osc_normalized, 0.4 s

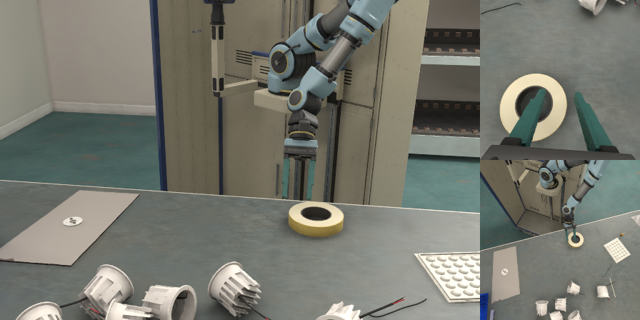R 477 -459 840, 36 -49 -79, -80 -60 0, 48. Camera 1191 -1329 1370, -68 64 -37, 69 73 0

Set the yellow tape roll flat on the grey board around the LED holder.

[0.320, 0.369, -0.076, -0.003, 0.001, 0.046, -0.20]
